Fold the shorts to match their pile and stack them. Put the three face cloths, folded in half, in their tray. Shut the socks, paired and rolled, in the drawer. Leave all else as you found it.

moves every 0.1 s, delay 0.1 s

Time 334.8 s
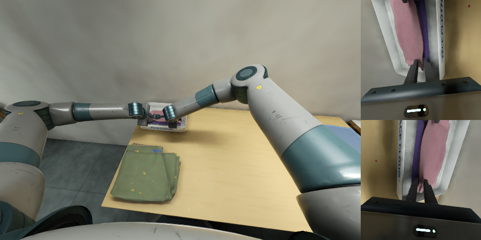C548 R493659391505583556508444582019e557554337 L449659395506583555492556417019e374575320 E505548

R499482488498500500500 L500482489499500500500
R499475484497500500500 L500475485498500500500
R500473482496500500530 L499473482496500501530
R500469484491501501500 L499469483491500501500e497475503
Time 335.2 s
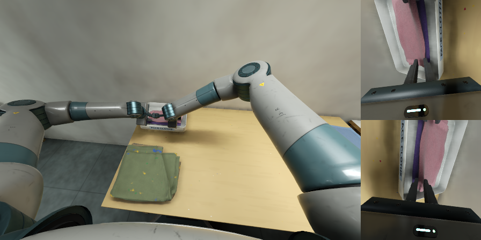C548 R493654387505584554508446583019e559549337 L448654392506584554492555417019e372572319 E505548

R500465485485501502500 L499465484485500502500e502468508
R500461486480500502500 L499461486480500502500e507463512
R499459485478500502500 L500459485478500502500
R499459484478500502500 L500458485477500502500
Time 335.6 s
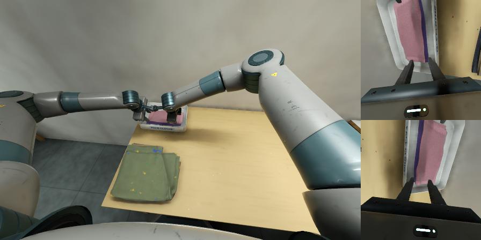C548 R492642383505592540509460591049e563540336 L447643387504592540491540409049e372561321 E505548

R498460484479500503500 L500459484478501502500
R499471488485500502500 L501470488484501502500
L501483492
hold
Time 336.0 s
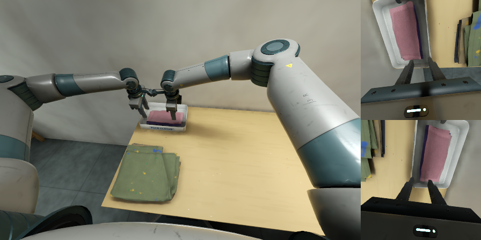C548 R492631378502598519510481598049e565536335 L447631383502598519490519402049e375554324 E505548

hold
hold
hold
B500498500
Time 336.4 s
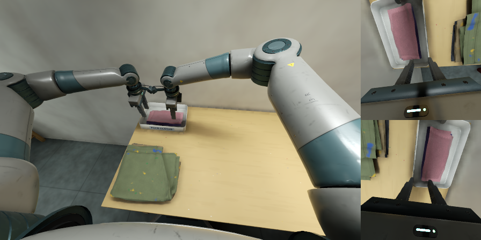C548 R492630378502598518510482598049e565536335 L447630382502598517490517402049e376553324 E505548

B500495499
B501489498
B501482497
B501476497
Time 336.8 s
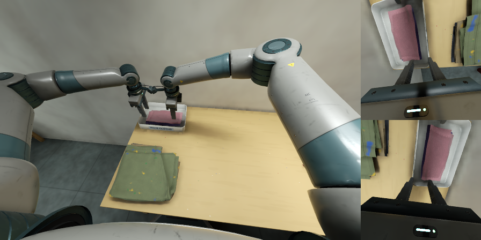C548 R492630378503598518510482598049e568536335 L448630382502598517490518402049e378554325 E505548

B501471496
R501498498 B502465495
B502460494
B503455493
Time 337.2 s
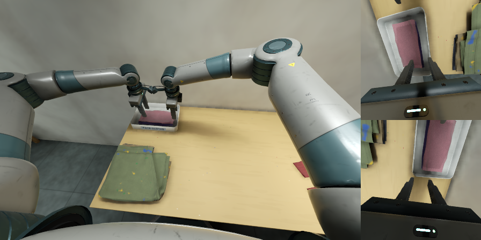C548 R492630378502598518510482598049e568536335 L448630382502598517490518402049e379553325 E505548

B503451492
B503446492
B502442492
B503438491
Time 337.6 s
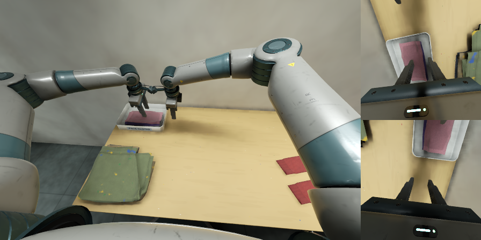C549 R492630378502598518510482598049e569536335 L448630382502598517490517402049e380553324 E505548

B503435490
B503432490
B503430490
B503429489
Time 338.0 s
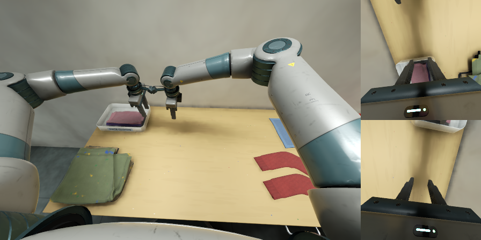C549 R492630378502598518510482598049e570536335 L447630382502598517490517402049e380553325 E505548

B503427489
B504426489
B504426489
B503426488
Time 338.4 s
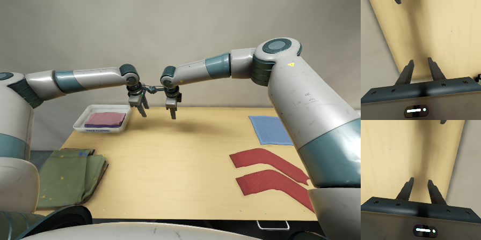C548 R492630378502598518510482598049e570536335 L447630382502598517490518402049e380554325 E505548

B503427489
B504428489
B504429490
B503431490
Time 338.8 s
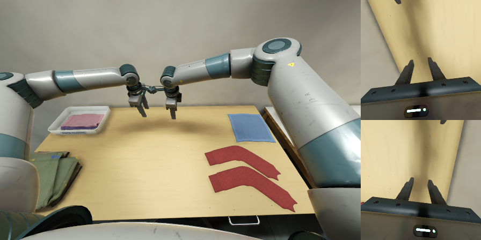C548 R491630378502598518510482598049e569536335 L447630382502598517490518402049e380554325 E505548

B503434490
B503437490
B503441491
B502445492
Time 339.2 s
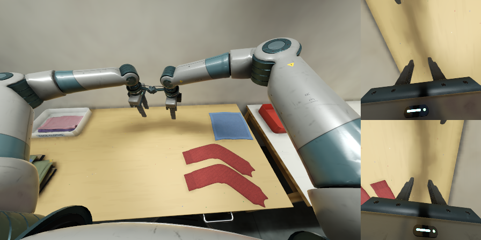C548 R491630378502598518510482598049e568536335 L447630382502598517490517402049e378554324 E505548

B502449492
B502453493
B502458494
B502463495
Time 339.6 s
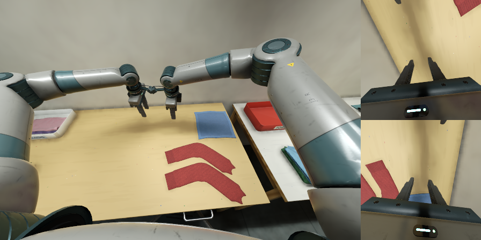C548 R491630378502598518510482598049e567536335 L447630382502598517490517402049e377554324 E505548

B502469495
B502474496
B501480497
B501486498
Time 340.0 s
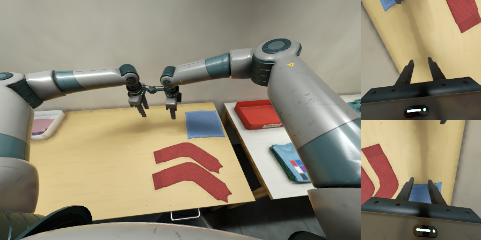C548 R491630378502598518510482598049e565536335 L447630382502598517490517402049e376554324 E505548

B500492499
hold
hold
R500499499
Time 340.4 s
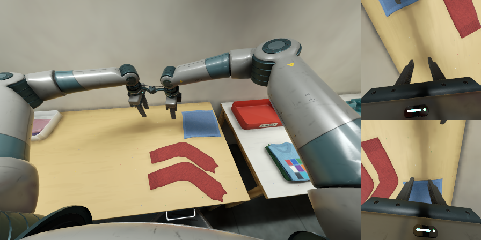C548 R491630378502598518510482598049e564536335 L447630382502598517490517402049e375554324 E505548

hold
hold
hold
hold
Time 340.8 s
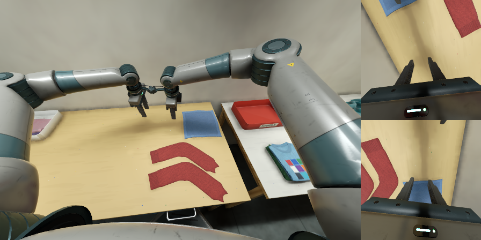C549 R492630378502598518510482598049e565536335 L447630382502598517490517402049e376554324 E505548

hold
hold
R519503503499498500500 L519503501499498500500
R537507508497497500500 L537507503497497500500
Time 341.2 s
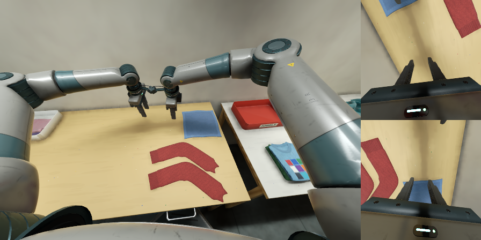C548 R492630378502598518510482598049e566536335 L447630382502598517490517402049e376554325 E505548

R553510512496496500500 L553510504496496500500
R558512514495495501500 L558510505496495500500
R558512513496495500500 L558511505496495500500
R557511512496495500500 L556511504496495500500e555506527
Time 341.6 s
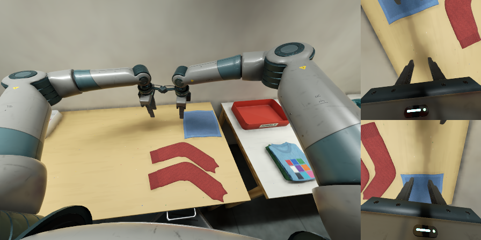C549 R507634382501599513505487599049e579540334 L463634384501599513495513401049e391557334 E505548

R556510512496495500500 L556511504496495500500e556508524
R557511513495495500500 L557510505496495500500e559509522
R557511513495495500500 L558510505496495500500e560511519
R557512513496494500500 L557511505496495500500e560512516
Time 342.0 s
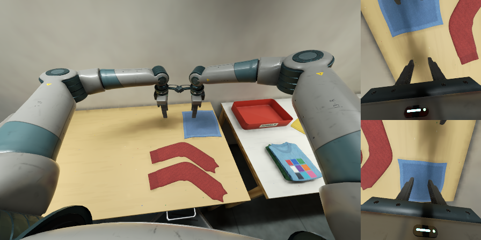C548 R526638387500600508499492600049e591544332 L482638386500600508501508400049e410559342 E505548

R557511513496495500500 L557512504496494500500e561512513
R557511512496495500500 L556511505497494500500e561511510
R556510513496495500500 L556510505497495500500
R553510512496495500500 L553510504497495500500
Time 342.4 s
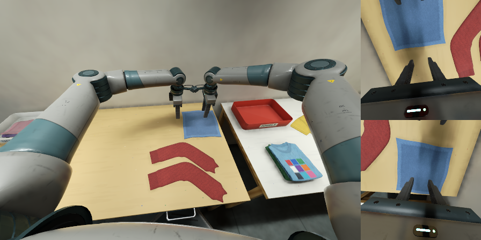C549 R545642391500600503493497600049e600548329 L500642388500600503507503400049e429562346 E505548

R538507508 L538507502
R520504503 L521503501499498499500
R506500500500499499500 L506500500
R500498499
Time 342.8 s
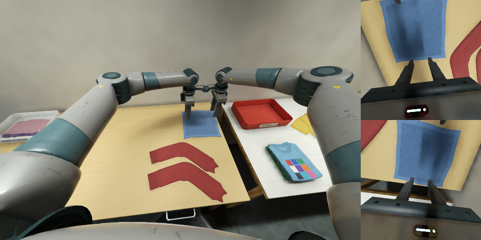C549 R556645394499600500489500599049e603551327 L512644389499600500511500401049e439564346 E505548

hold
hold
hold
hold
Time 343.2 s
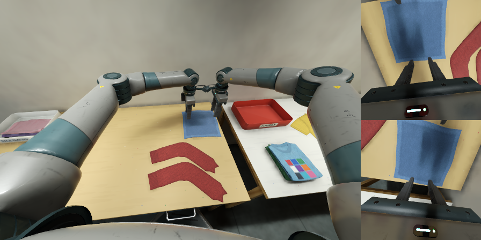C549 R557644394500600500489500599049e603550327 L512644390500600500511500401049e440564346 E505548

R499498499 L498499499
R498498499
hold
hold
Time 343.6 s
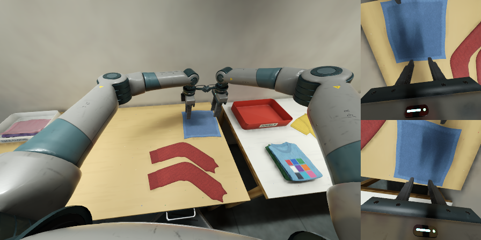C549 R556644394500600500489500599049e603550327 L512644390500600500511500401049e439564346 E505548

hold
R500513498500501500503 L500512499500501500503
R500527497 L500526499
R501538497500502500500 L500538499
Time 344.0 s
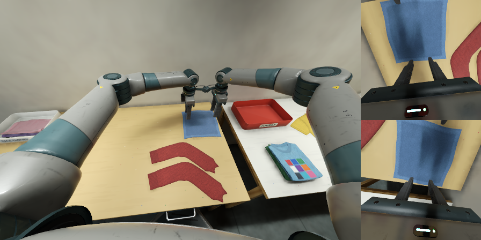C548 R556648394500600500490500599052e603553328 L512648390500600500510500401052e440567346 E505548

R501541497 L500541500500502500500e513523497
R501541497500502500500 L501541499
R501539496 L500539499
R500528496 L500527499501501500500
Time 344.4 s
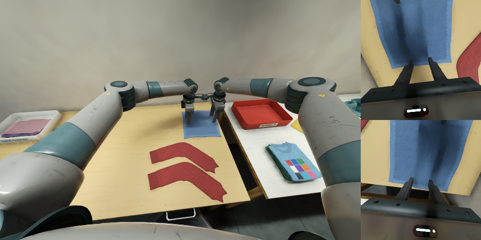C549 R557662393500600499492501600052e601561328 L512662390500600499509499400052e443574345 E505548

R500514498501501500500 L499515499
hold
hold
hold
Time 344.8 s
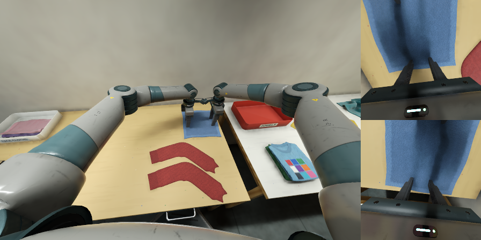C549 R557666393500600500493500600052e601563328 L512666390500600500508500400052e443576344 E505548

R499499499
hold
hold
R498499499
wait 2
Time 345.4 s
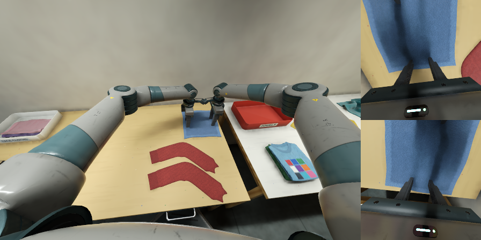C549 R557666393500600500492500600052e600564328 L512666390500600500508500400052e443576344 E505548

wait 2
R500500499 L500500499
R500501499 L500501499
R500502499 L500502499
R499502499 L499502499
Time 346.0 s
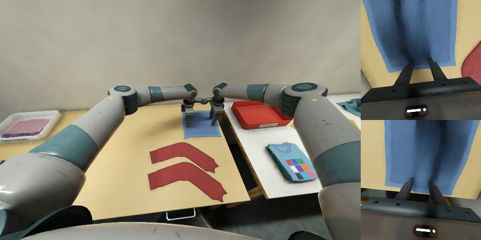C549 R557666393500600500492500600052e600564328 L512666390500600500508500400052e444577344 E505548

R499503498 L499503499
R499503498 L499503498
R500503498 L499503498
R500503499500500500497 L500502499500500500497
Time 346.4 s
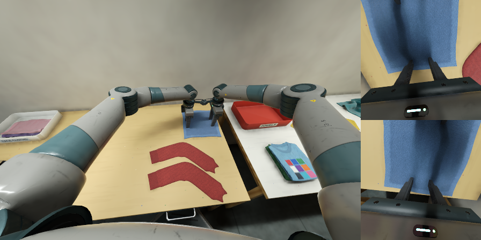C549 R557667393500600500493500600052e600565328 L512667390500600500508500400052e444577344 E505548

R500503499500500500490 L500502499
R500502499500500500496 L500502499500500500496
hold
hold
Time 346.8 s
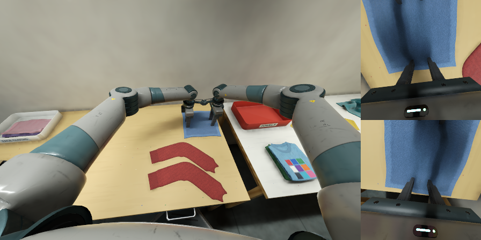C548 R557668394500600500492500600045e600565329 L512668390500600500508500400046e444578344 E505548

hold
R500502499500500500496 L499502499500500500496
hold
R500502498500500500497 L499501499500500500497
hold
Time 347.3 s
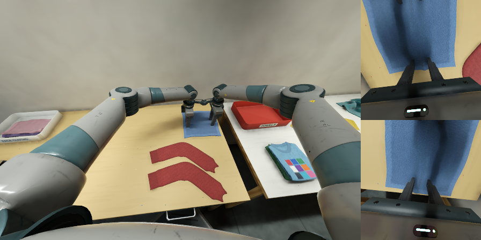C548 R557668394500600500492500600038e600565329 L512668390500600500508500400039e444578344 E505548

R500502498500500500496 L499502499500500500496
hold
L499502499500500500497
R500502499
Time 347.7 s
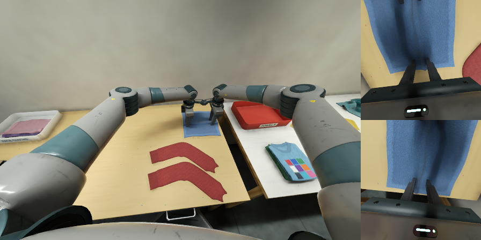C548 R557668394500600500492500600035e600565328 L512668390500600500508500400033e444578344 E505548

R500502499500500500496 L499501499500500500496
hold
R500502499500500500497 L499502499
hold
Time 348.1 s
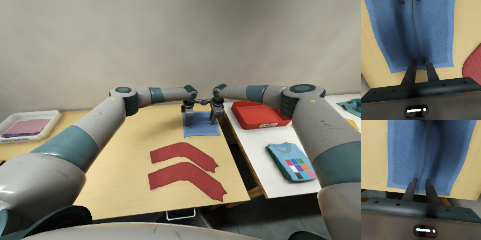C548 R557668394499600500492500600028e600565328 L512667390500600500508500400029e444578344 E505548

R500502498500500499496 L499502499500500500496
hold
R500501498500500500497 L499502499500500500497
hold
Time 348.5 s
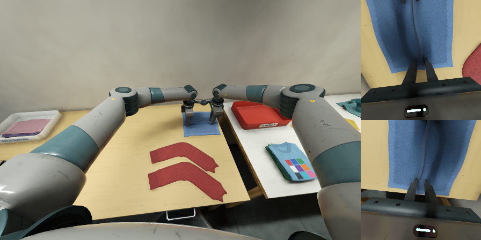C548 R557668394500600500492500600022e600565329 L512668390500600500508500400023e444578344 E505548

R500502499499500500496 L499502499500500500496
hold
R500502499500501500497 L499501499500500500497
R500502499500501500500
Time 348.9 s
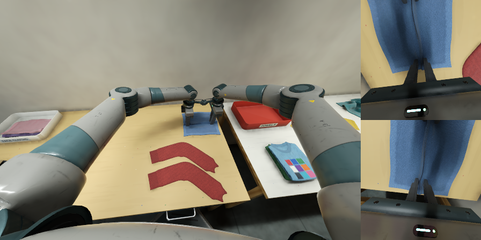C548 R557668394500600500492500600016e600565329 L512667390500600500508500400017e444578344 E505548

R500502498500500500496 L499502499500500500496
hold
L499502499500500500496
hold
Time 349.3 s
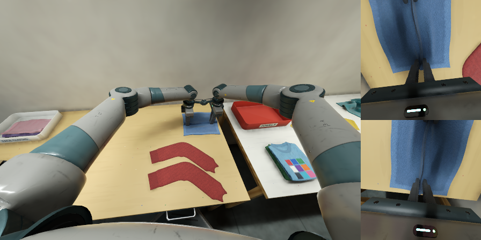C548 R556667394500600500492500600012e600565329 L512667390500600500508500400012e444578344 E505548

R501502499500501500497 L499502499500500501497
hold
R501503499500500500497
hold
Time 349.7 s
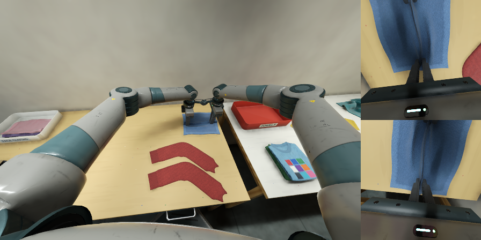C548 R556667394499600500492500600007e600565329 L513667390499600500508500400011e444578344 E505548

R501502498500500499500 L499502499500500500497
hold
hold
hold
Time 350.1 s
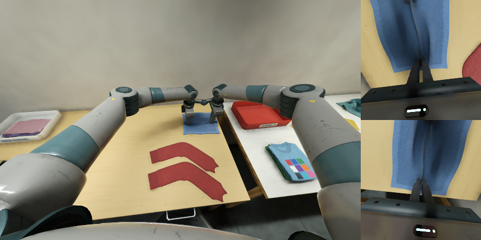C548 R556667394500600500492500600007e600565329 L513667390500600500508500400009e444578344 E505548

L499502499500500500497
hold
hold
R501491498 L498491499
R501480498 L498480499500500500497
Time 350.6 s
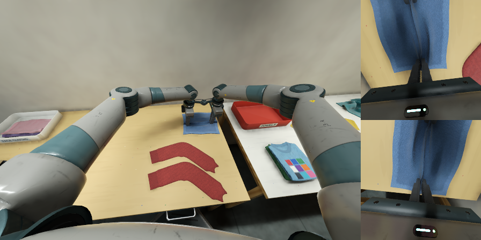C548 R556667394500600500492500600007e600565328 L513667390500600500508500400006e444577344 E505548

R501470499 L499470499
R501464499 L499464498
R501462499 L498463498500500500506
R501463499 L498463499
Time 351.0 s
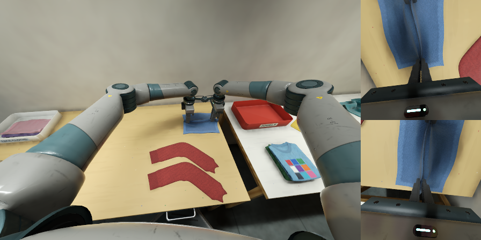C549 R556659393500600500492500600007e602558327 L513658390500600500508500400006e441572345 E505548

R501464499 L499465499
R501464499 L499465499e500479503
R501464499 L499465499
R501463499 L498464499
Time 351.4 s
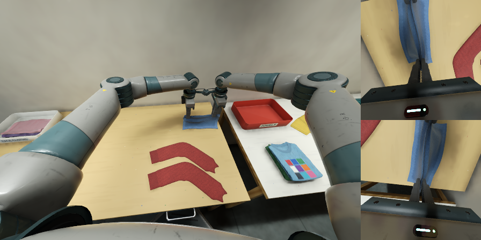C549 R557647393500600500492500600007e605552327 L513647390500600500508500400006e440565346 E505548

R501463499 L498464499
R501463499499500499500 L499464499
R501464499 L498465499
R501464499 L498465499
